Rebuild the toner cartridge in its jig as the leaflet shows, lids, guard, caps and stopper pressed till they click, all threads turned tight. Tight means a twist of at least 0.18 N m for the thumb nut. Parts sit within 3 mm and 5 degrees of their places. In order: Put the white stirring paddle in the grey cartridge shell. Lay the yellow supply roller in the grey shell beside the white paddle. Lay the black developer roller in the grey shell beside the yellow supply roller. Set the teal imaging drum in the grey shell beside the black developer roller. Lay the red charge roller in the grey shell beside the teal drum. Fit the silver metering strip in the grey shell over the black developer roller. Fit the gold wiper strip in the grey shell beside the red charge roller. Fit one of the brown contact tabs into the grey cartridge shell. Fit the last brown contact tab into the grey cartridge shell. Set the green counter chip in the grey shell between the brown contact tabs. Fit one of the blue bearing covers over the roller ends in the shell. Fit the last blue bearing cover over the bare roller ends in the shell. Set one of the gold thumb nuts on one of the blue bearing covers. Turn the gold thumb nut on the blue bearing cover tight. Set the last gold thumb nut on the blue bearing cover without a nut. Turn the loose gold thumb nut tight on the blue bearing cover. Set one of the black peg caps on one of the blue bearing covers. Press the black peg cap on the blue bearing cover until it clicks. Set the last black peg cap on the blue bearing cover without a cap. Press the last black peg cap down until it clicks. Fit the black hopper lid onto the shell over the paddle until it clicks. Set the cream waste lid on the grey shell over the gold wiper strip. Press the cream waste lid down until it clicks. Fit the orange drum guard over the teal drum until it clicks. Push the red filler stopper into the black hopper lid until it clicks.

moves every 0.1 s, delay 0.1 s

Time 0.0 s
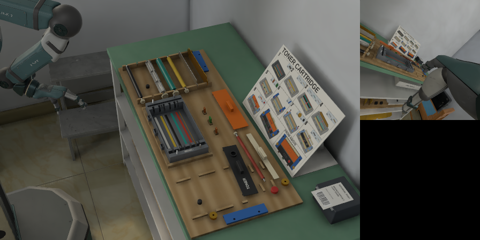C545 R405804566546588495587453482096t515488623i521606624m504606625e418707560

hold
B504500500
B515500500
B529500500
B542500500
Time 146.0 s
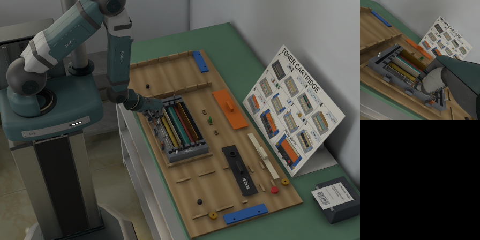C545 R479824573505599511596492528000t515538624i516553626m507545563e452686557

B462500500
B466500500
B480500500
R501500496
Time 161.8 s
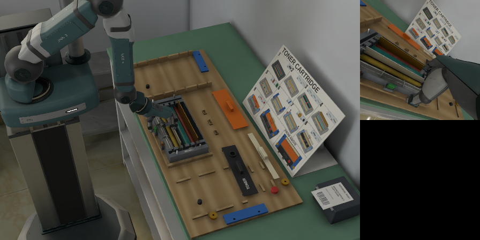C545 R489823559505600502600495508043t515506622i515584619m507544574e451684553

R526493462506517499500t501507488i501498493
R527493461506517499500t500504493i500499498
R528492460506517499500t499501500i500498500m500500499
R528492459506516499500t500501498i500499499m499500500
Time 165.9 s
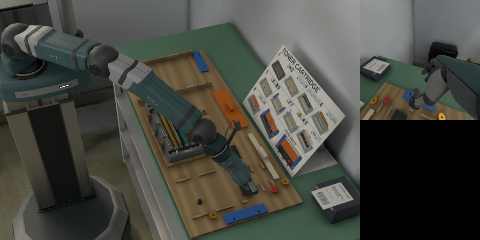C545 R559801483551581530533514406029t516517607i516577607m506544574e447725534

hold
hold
hold
hold
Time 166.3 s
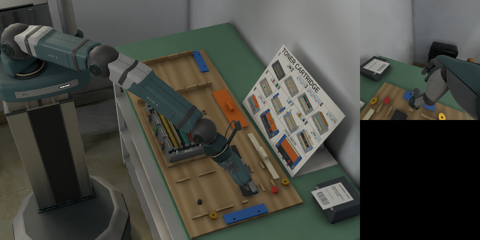C545 R559801484551581530533514406029t516517607i516577607m506544574e448725534

hold
R500501500
R500506500e500506500
R500512500e500512500
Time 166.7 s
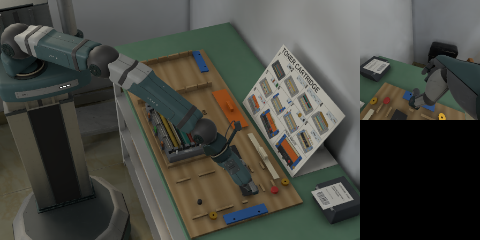C545 R559801484551581530533514406029t516517607i516577607m506544574e448725534

R500519500e500518500
R500521500e500520500
R499522500e500521500
R500521500e500521500
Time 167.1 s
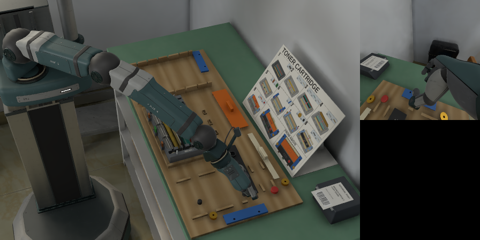C545 R559809484551581530533514406029t516517607i516577607m506544574e448733534

R500517500e500518500
R500517500e500518500
R499521500e500521500
R500522499e499523499
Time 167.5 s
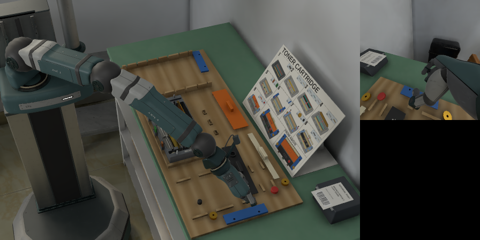C545 R559816484551581530533514406029t516517607i516577607m506544574e448741534

R500520499e500521500
R500519500e499519501
R499519500e500519500
R500521500e500521500
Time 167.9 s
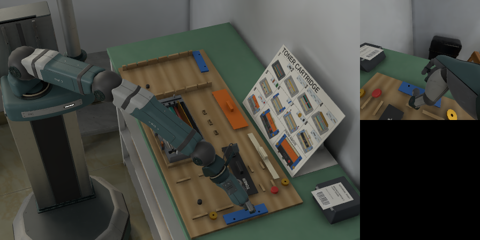C545 R559827484551581530533514406029t516517607i516577607m506544574e448750534

R500518500e500518500
R500514500e500515500
R499508500e499510500
hold
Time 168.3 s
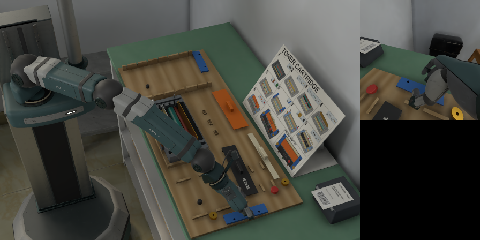C545 R559834484551581530533514406029t516517607i516577607m506544574e448758534

R500500500
hold
hold
hold
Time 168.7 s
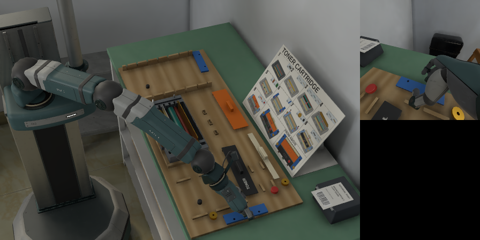C545 R559835484551581530533514406029t516517607i516577607m506544574e447759534

R498513500
R497526499
R498526498
R500518499t501506499i501494500
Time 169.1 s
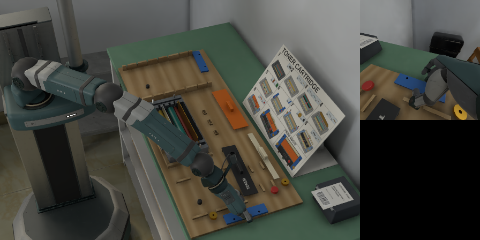C545 R559840484551581530533514406029t516517607i516577607m506544574e448763533

R500511500t501511499i501488500
R499509500t501504500i500499500
Rt500503499i500499499m500500499
Rt500505498i500497498m500500497
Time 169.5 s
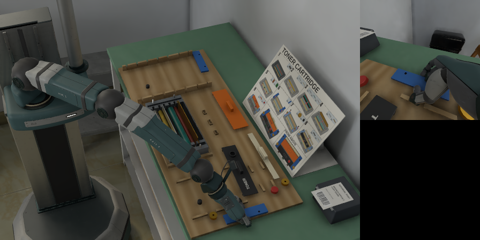C545 R559846483551581529533514406018t517524607i517570608m506544574e448768533

Rt500508497i501493497m500500497
Rm500500497
Rt501509497i501493498m500500497
Rm500500497
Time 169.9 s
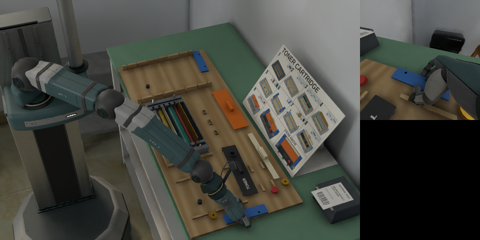C545 R558846483551581529533513406018t517524606i517570606m506544570e448768533

Rm500500497
Rm500500497
hold
Rm500500497
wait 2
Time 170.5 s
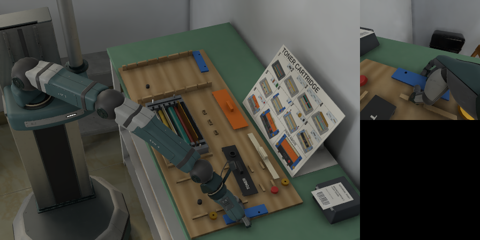C545 R558846483551581529533513406018t517524606i517570606m506544565e448768533

R500496501m500501498
R499490502
R494485507
R486483513501500500500
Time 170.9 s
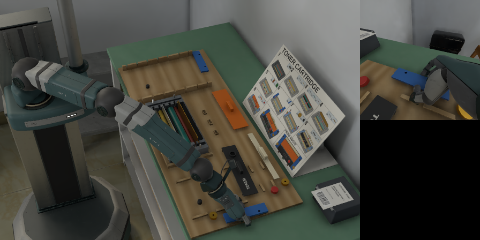C545 R558844484551581529533514406018t517525606i517571607m506545562e448765533

R476482523502500501500
R467482532502500501500
R463482536503500501500
R463483537503500502500
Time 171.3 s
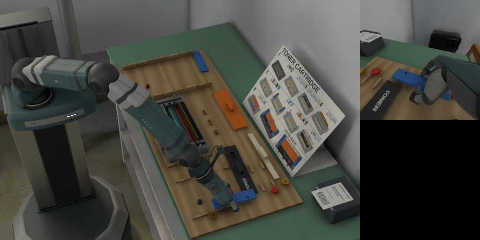C545 R546836495551580531532516407018t517525606i517571607m506545562e445743537

R464484538503499502500
R464484538503499502500
R465484536
R469486533502499501500
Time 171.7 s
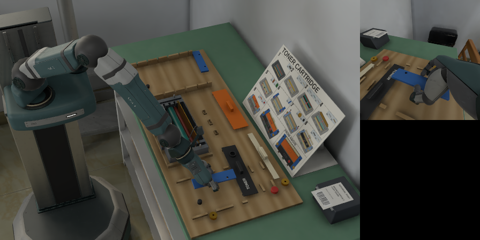C545 R532830508550580534532519407018t517525606i517571607m506545562e437723543

R476489526502499502500
R484492519
R492496511501499501500
hold
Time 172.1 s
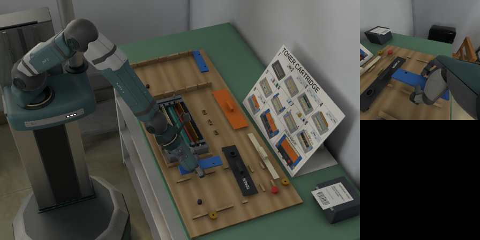C545 R521825519548580537533522408018t517525606i517571607m506545562e430713549

hold
hold
B499500500
B492500500
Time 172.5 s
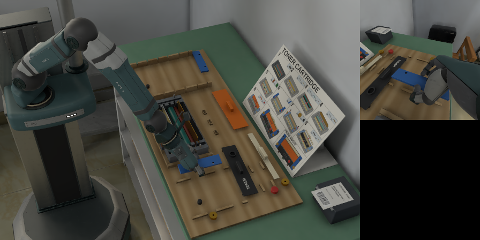C545 R521825520548580537534522409018t517525606i517571607m506545562e430712549

B478500500
B463500500
Rt500508498i502491497 B452500500
B445500500
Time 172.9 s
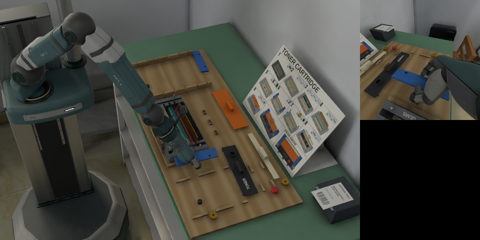C545 R517825531548580537534523409018t517525606i517571607m506545562e427712558

B443500500
B446500500
B454500499
B466500499
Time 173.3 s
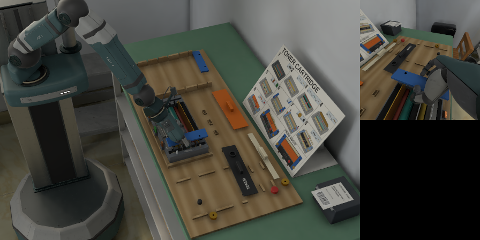C545 R510825551548580537534522409018t517525607i518570607m506545562e419712580

B481500500
hold
hold
hold
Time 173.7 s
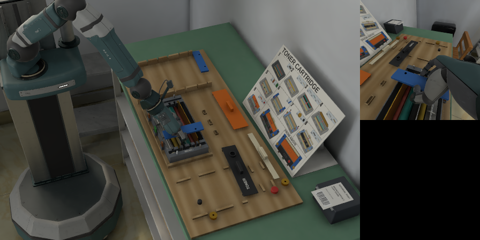C545 R506825559548580537533522408018t517525607i518570607m506545562e416712589

hold
hold
hold
hold
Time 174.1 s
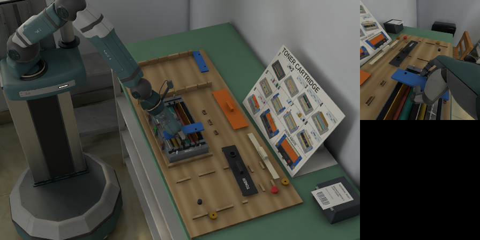C545 R507825559548580537534522408018t517525607i518570607m506545562e416712589

hold
R502502492498500499500
R505505483497500498500
R507508479496500497500
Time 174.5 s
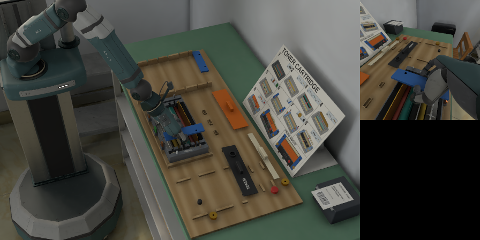C545 R507826557548580536534521408018t517525607i518570607m506545562e416713588

R507507478495499497500
R505506480495499498500
R504504485497500498500
R502502491
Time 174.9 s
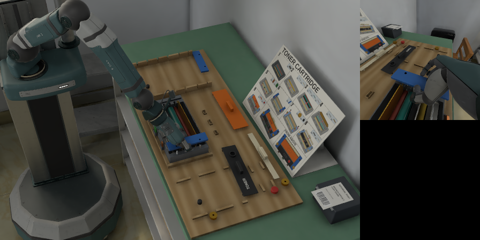C545 R510829548551580531535514407018t517525607i518570607m506545562e419717584

hold
hold
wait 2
R500501500
R500502501501500501500
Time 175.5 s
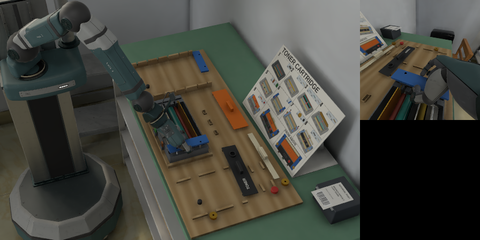C545 R511829547552580530535513407018t517525607i518570607m506545562e419718583

R500502501
R500502500
hold
R500501499
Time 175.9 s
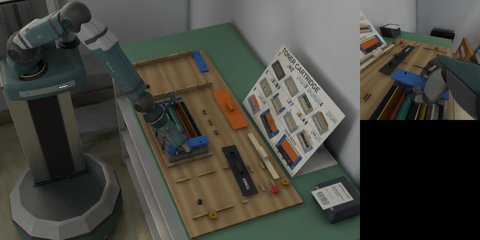C545 R511830547551580531535514407018t517525607i518570607m506545562e420719583

R500501499
R499501500
R499501501
hold
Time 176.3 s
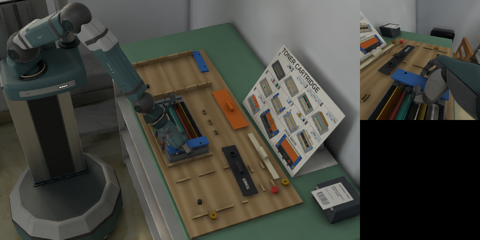C545 R511831547551580531535514407018t517525607i518570607m506545562e420719583

hold
R500501500
hold
R500501499
